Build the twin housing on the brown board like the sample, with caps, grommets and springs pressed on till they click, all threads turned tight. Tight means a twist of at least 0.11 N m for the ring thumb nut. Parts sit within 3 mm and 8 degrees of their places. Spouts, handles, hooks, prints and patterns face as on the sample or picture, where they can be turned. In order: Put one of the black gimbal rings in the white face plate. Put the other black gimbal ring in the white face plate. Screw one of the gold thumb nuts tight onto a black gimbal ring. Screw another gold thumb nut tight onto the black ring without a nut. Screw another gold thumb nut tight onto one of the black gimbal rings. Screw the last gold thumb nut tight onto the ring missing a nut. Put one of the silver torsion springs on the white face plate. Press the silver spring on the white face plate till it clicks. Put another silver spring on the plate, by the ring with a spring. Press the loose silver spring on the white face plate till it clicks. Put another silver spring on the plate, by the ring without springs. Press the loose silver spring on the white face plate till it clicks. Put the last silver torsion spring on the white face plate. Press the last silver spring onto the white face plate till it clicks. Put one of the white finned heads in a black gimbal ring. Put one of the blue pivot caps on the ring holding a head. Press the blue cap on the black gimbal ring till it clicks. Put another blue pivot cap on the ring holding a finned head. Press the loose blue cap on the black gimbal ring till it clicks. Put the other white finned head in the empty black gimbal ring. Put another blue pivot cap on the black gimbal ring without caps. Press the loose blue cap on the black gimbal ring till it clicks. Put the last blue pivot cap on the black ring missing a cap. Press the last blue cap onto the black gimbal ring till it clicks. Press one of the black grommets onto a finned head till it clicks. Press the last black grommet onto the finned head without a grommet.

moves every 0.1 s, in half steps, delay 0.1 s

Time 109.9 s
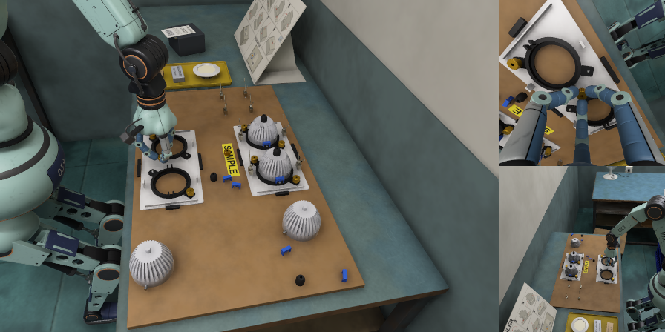C544 R449647409500600500436500577013t500486646i513507646m487508646e397517423

R478520482500456500500
R491518492500480500500
hold
R500502500
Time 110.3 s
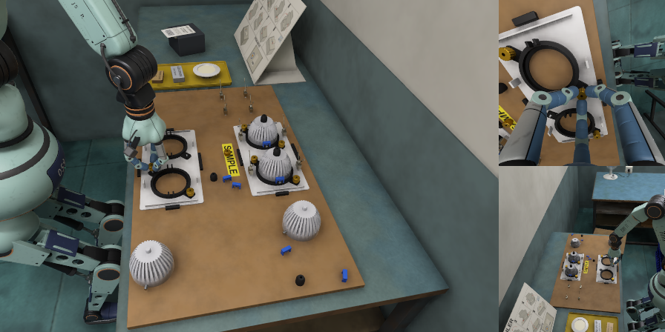C544 R445650405500600501417500555013t500486646i513507646m487507646e397517421

R500500500
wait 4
R500502500
hold
R500504500
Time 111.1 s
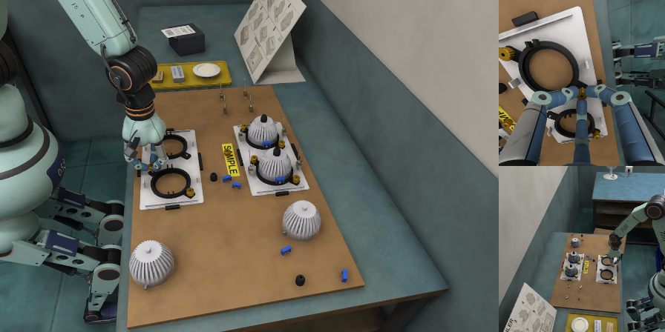C544 R445650405500600500417500555013t500486646i513507646m487507646e397517421

R500506500
R500506500
R500506500
hold
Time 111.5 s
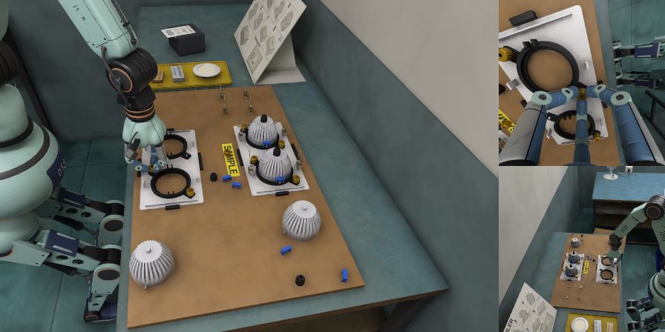C544 R445651405500600500417500555013t500486646i513507646m487507646e398518421

R500504500
hold
R500502500
hold
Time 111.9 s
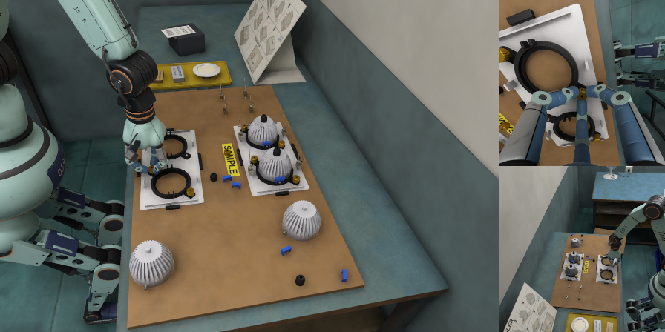C544 R445652405500600500417500555013t500486646i513507646m487507646e398518420

hold
R500500500500550500500
R500500500500600500500
R500500500499616502500
R500500500499618502500
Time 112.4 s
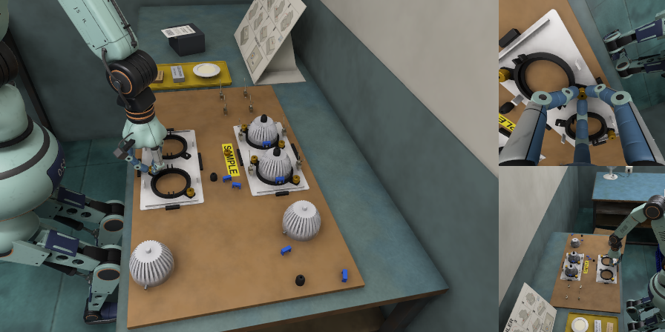C544 R445652405500600500452500588013t500486646i513507646m487508646e398518420

R500500500499616502500
R500500500500618500500
R502500501498618499500
R502500501499616502500m504495498
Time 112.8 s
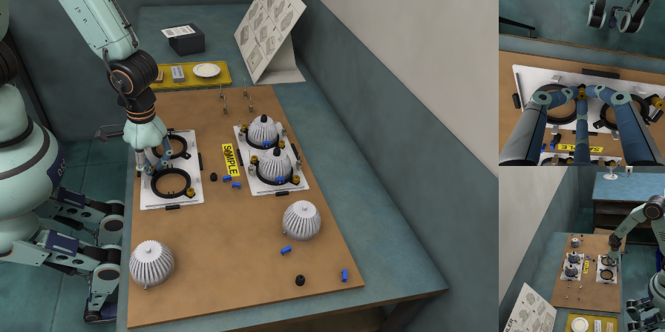C544 R445652405500600500527500596013t500486646i513507646m488508646e398518420

R502500501500616500500
R500500500500618500500
R500500500500620500500
R502502501500618500500
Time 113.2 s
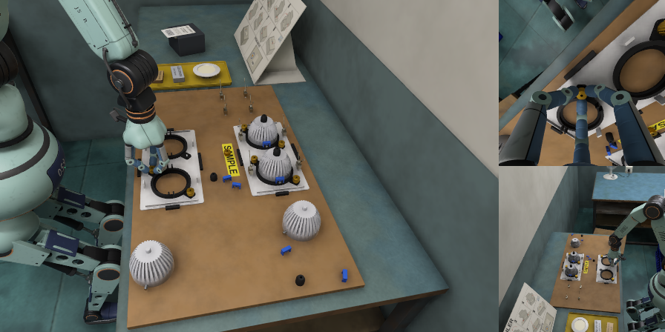C544 R445652405500600500592500539013t500486647i514506646m487507646e398518421

R502500501500618500500
R500500500499618502500
R500502500499616502500
R502500501498618499500
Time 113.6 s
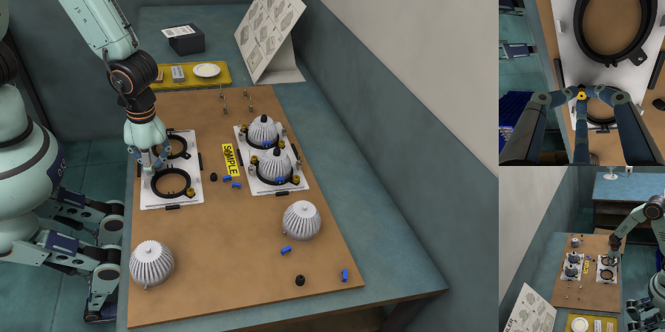C544 R445652405500600500588500453013t500485647i513506646m487507646e399518420

R501500498498618499500
R501500498500618500500
R500500500500618500500
R500502500498618499500
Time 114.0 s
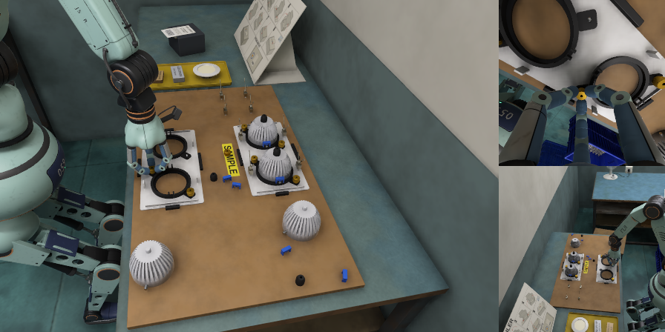C544 R445652405500600500519500402013t500485647i513506646m487507646e399518420

R500500500498618499500
R500500500500618500500
R501502498500618500500
R501500498499618502500
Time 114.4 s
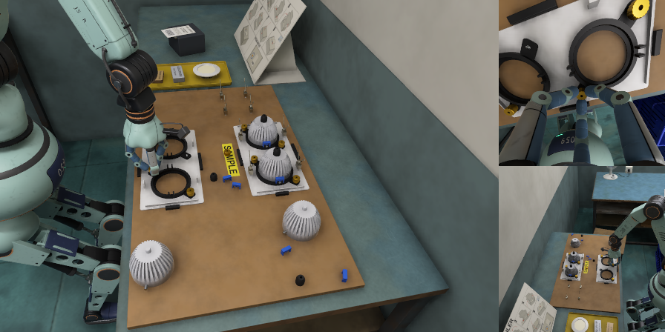C544 R445652405500600500435500424013t500486646i513507646m487507646e398518420

R500500500499616502500
R500502500500610500500
R500500500498568499500
R500500500
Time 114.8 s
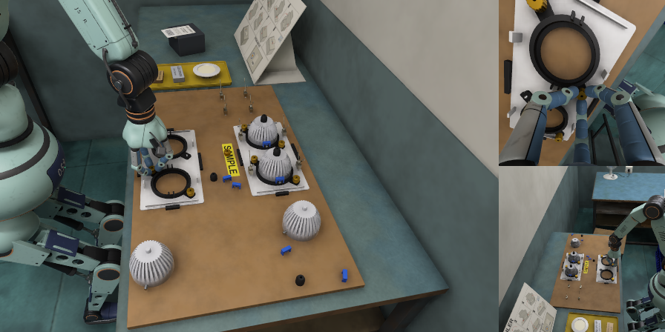C544 R445652405500600500400500507013t500486646i513507646m487507646e398518420

R500500500500504500500
hold
hold
Rt500504498i496498498m504496497
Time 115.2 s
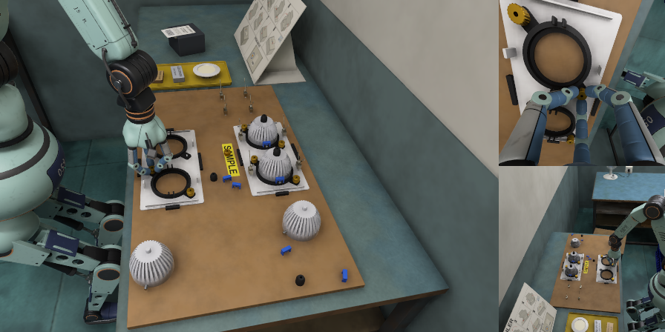C544 R445652405500600500401500512013t500486646i513507646m487507646e398518420

Rt500501499i499499499m501499499
Rt500499500i501501500m499501500
Rt500497500i503502500m497502500
Rt500497500
hold
Rt500498500
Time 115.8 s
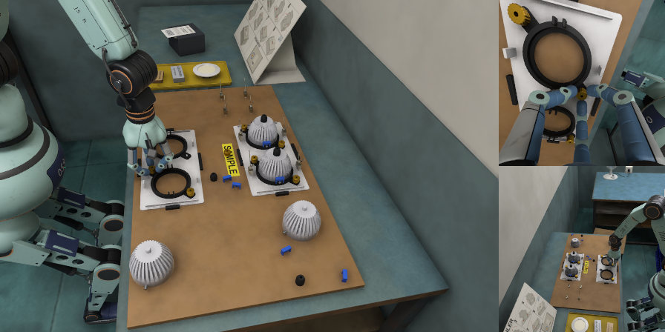C544 R445652405500600500401500511020t500482646i516509646m484509646e398518420

hold
R500498500t500499500
R500486500i501501500
R502476501
R502482501
hold
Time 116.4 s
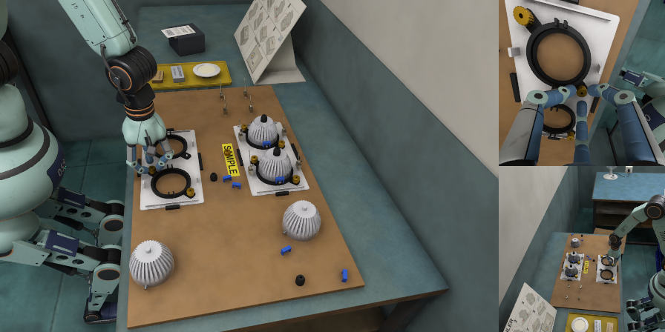C544 R445649405500600500401500511022t500481646i517509646m484509646e396517421

R500500500
hold
hold
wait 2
R500502500500450500500t500505500i496498500m504498500
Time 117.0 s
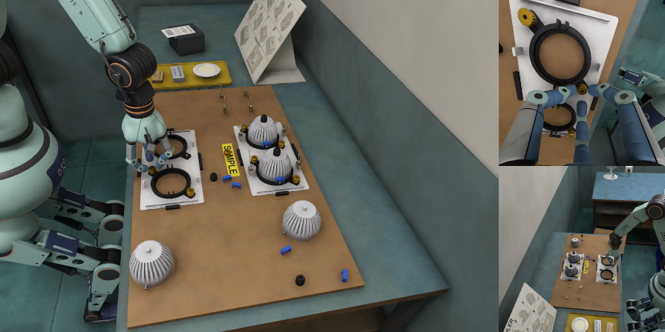C544 R445649405500600500401500511022t500481646i517510646m484509646e396516421

R500502500500400500500
R500502500500384500500
R500502500500382500500t500505500i496498500m504498500
R500500500502382501500t500504500i496498500m504498500
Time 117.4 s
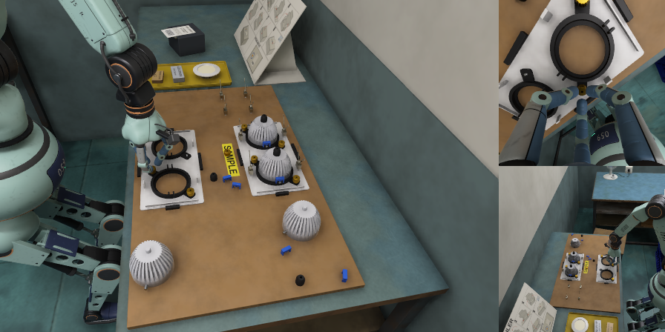C544 R445649405500600500416500445014t500486646i514508646m487508646e396517421

R500500500502382501500t500505500i496498500m504498500
R500500500500382500500t500505500i496498500m504497500
R500500500500382500500t500505500i496498500m504497500
R500500500502382501500t500505500i496497500m504497500
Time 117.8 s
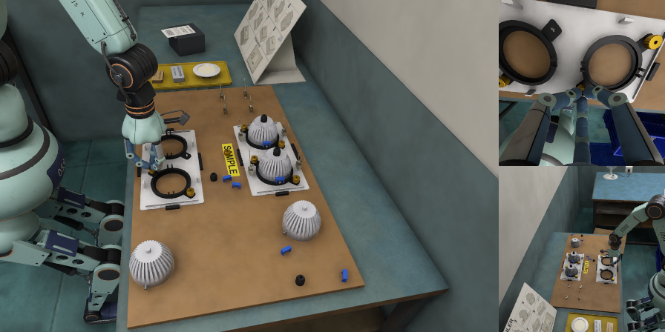C544 R445649405500600500503500400002t500492647i509505647m492505647e396517421

R500500500502382501500i496497500m505497500
R500500500501382498500i495497500
R500500500501382498500t500505498i495497497m506496497
R500500500502382501500t500506497i494496496m507496496
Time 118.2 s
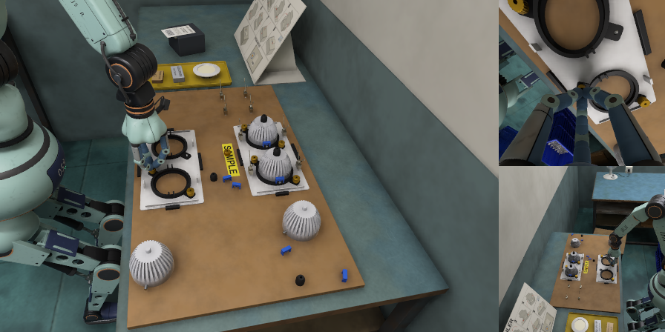C544 R445649405500600500573500431000t500493648i507504648m493504648e396517421

R500500500502382501500i495497496m506496496
R500500500500382500500t500506497i494496497m507496496
R500500500500382500500
R500500500500380500500
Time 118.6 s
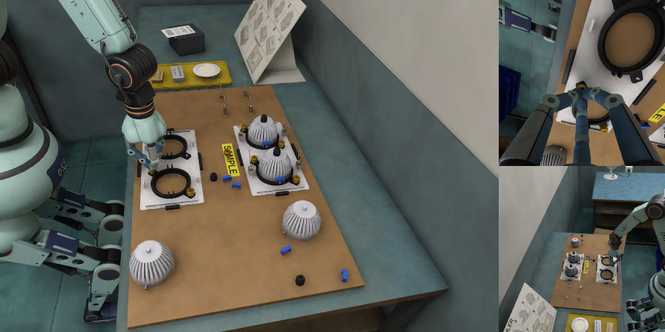C544 R445649405500600500597500524000t500494647i507504647m494504648e396517421

R500500500502380501500m506496496
R500500500502382501500t500505497
R500502500500392500500
R500510500500432500500i494497497m506497497
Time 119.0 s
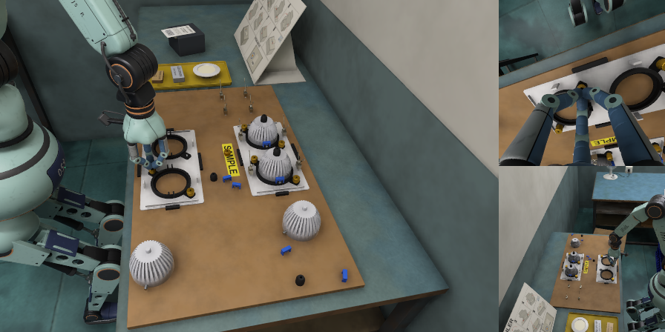C544 R445649405500600500552500586000t500494647i507504647m494504648e396517421

R500518500500484500500
R500516500500546500500i495497497
R500516500500596500500t500511494i488493492m513493492
R500516500499616502500t500517491i481489487m520489487
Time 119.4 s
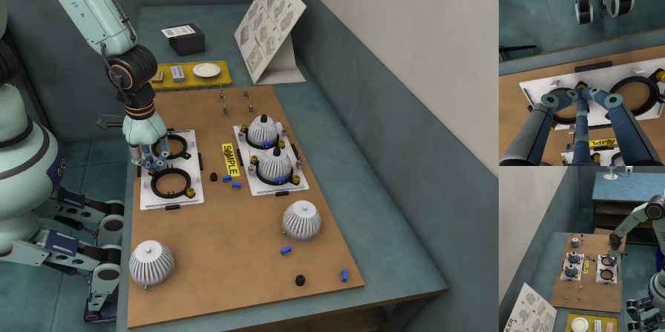C544 R445650405500600500564500577000t500493647i507504647m494504647e397517421

R500516500499620502500t500518489i478488484m521488484
R499514502500620500500t500518490i479488485m521487485
R499514502500620500500
R499514502500622500500
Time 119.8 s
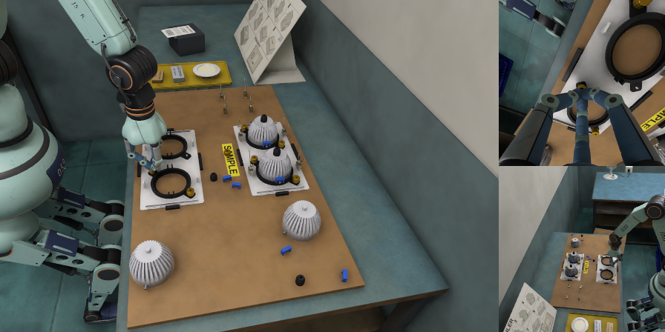C544 R445650405500600500600500509000t500495646i506503646m495504646e397517421

R499514502500620500500
R501514503500622500500
R501514503500620500500
R502514501500622500500
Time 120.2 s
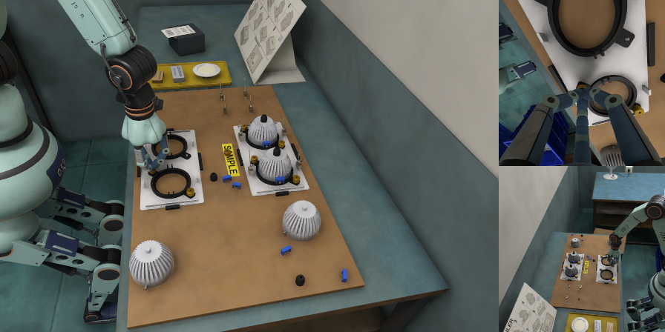C544 R445650405500600500569500428000t500495646i506504646m495504646e397517421

R502514501500622500500
R503514502500620500500
R503514502500622500500
R503514502498622499500
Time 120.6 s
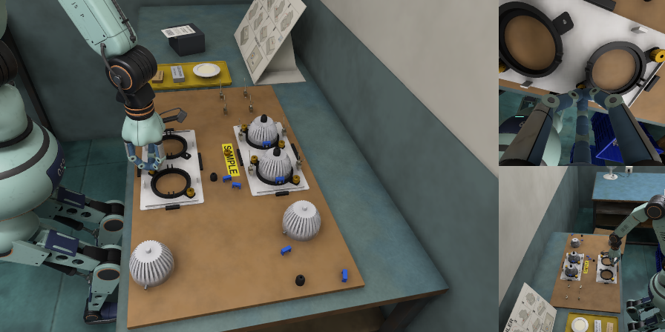C544 R445650405500600500486500401000t500495646i506504646m495504647e397517421

R503514499498620499500
R503514499500622500500
R503514499500620500500
R503514499498620499500t500516491i481488486m520487486
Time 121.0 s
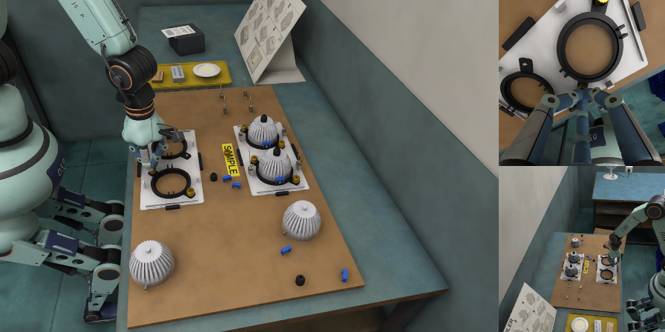C544 R445650405500600500409500458000t500495646i506504646m495504647e397517421

R503514499497614501500t500517490i480488485m521487485
R501514498499572502500
R501514498500526500500t500513493i485491490m516490490
Rt500509496i490494494m510493494
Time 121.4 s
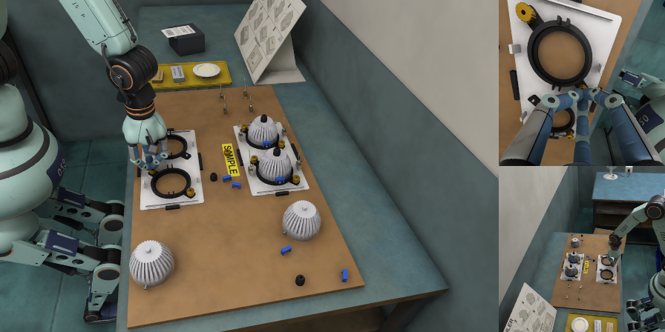C544 R445650405500600500401500510000t500495646i506504646m495505647e397517421

Rt500507497i492495495m509494495
Rt500508497i491494495m510493495
R501504498t500509496i489493494m511492494
R501496498500494500500t500509495i488492493m512491493
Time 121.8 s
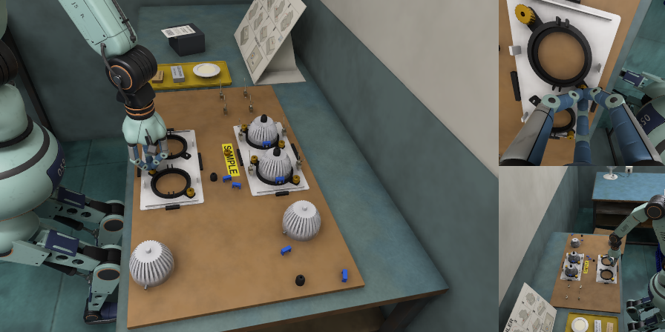C544 R445650405500600500401500510000t500495647i507505647m494505647e397517421

R501496498500452500500t500511494i487491492m513491491
R500498500500408500500t500512493i486491491m515490490
R500500500500386500500t500513493i485490490m516490489
R500500500500382500500t500513492i484490489m517489488
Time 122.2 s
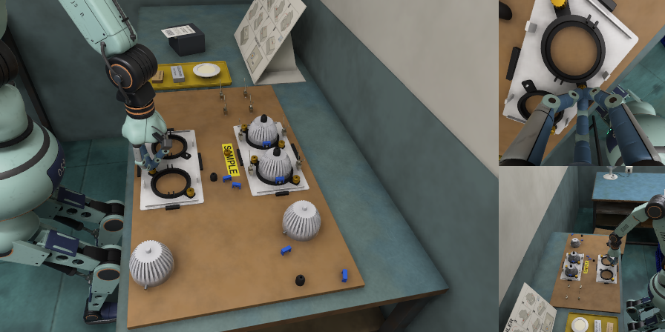C544 R445649405500600500406500465000t500495647i506504647m495505647e396517421

R500500500500382500500t500514492i483489488
R500500500502384501500t500515491i482489487m518488487
R500500500502380501500t500516491i481488487m519487486
R500500500500382500500t500510495i488492493m513491492
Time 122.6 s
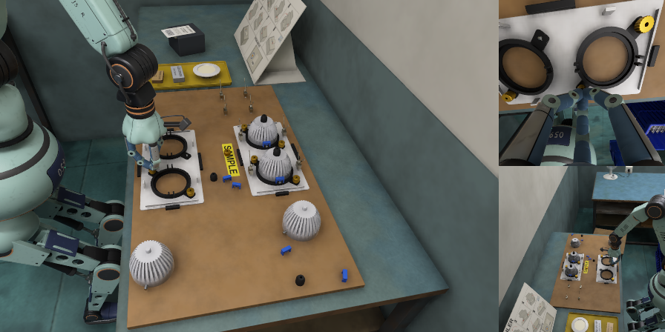C544 R445649405500600500481500402000t500495647i506504647m495505647e396517421

R500500500501384498500t500504498i495497497m505496497
R500500500502382501500t500504498
R500500500502382501500t500504497i495498497m505497497
R500500500502382501500t500504497i495497497
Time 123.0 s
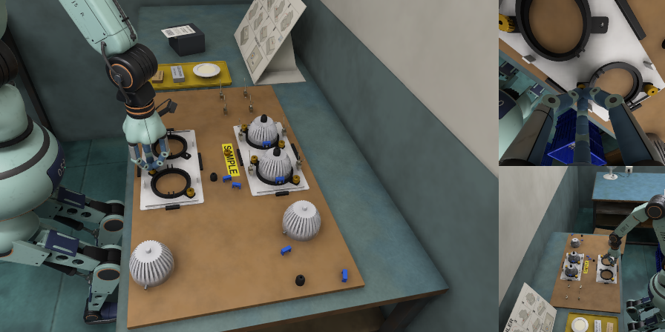C544 R445649405500600500564500423000t500494647i507505647m494505648e396517421

R500500500500382500500
R500500500500382500500
R500500500502382501500
R500500500502382501500
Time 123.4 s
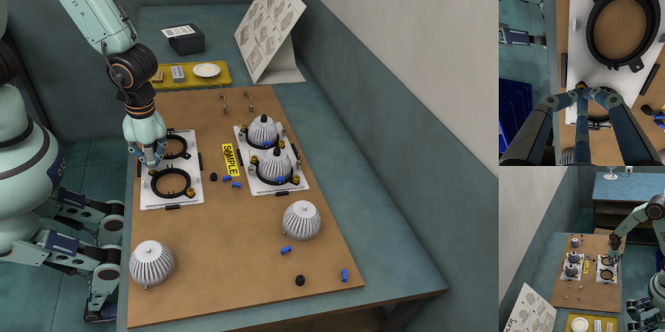C544 R445649405500600500600500491000t500494647i507504647m494505647e396517421

R500500500501382498500
R500500500501382498500t500504498
R500500500500382500500
R500502500500388500500m505497497
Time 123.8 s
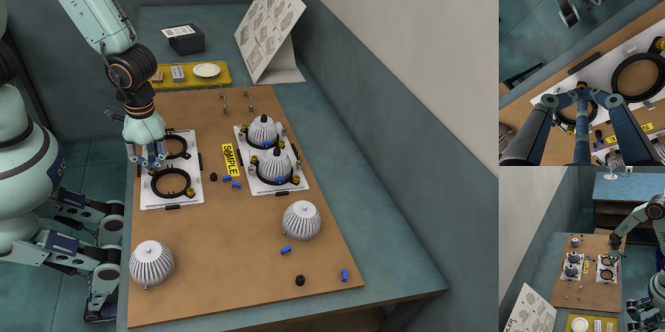C544 R445649405500600500569500572000t500494647i507504647m494505647e396517421

R500510500500430500500
R500518500500484500500
R498516499499546502500i495498497
R498516499499596502500t500510495i488494493m512493493
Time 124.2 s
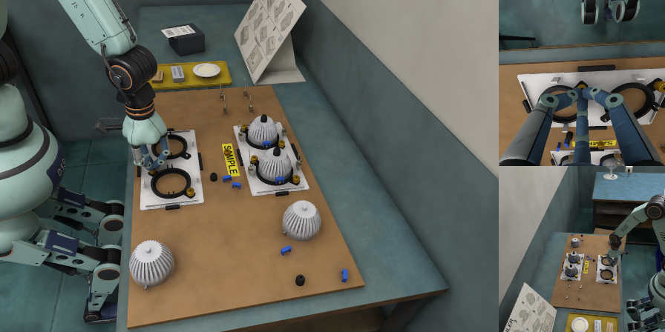C544 R445650405501600500540500592000t500494647i507504647m494505647e397517421

R500516500500616500500t500516491i481489487m519489487
R499514502500620500500t500518490i479488485m521487485
R499514502500620500500
R499514502500622500500
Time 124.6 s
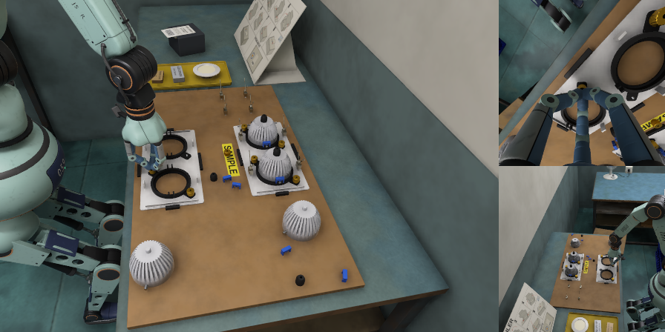C544 R445650405500600499595500530000t500495646i506504646m495505646e397517421

R501514503500620500500
R501514503500622500500i479488485m521486485
R501514503500620500500
R502514501500620500500
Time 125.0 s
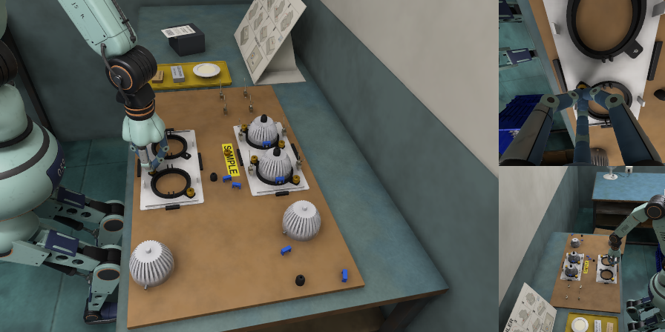C544 R445650405500600499576500436000t500495646i506504646m495505646e397517421

R503514502500620500500t500517490
R503514502500622500500
R503514502500620500500
R504514500498620499500
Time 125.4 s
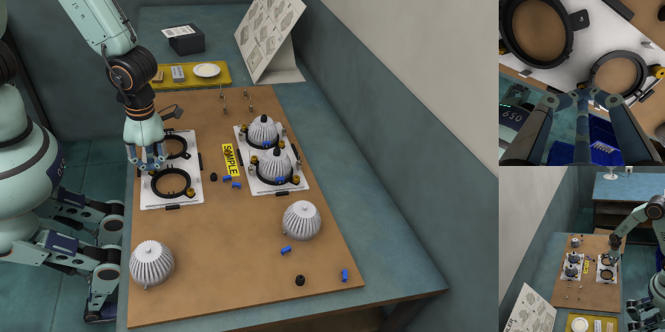C544 R445650405499600500509500400000t500495646i506504646m495505646e397517421

R504514500498622499500
R503514499498622499500
R503514499498620499500
R503514499498622499500
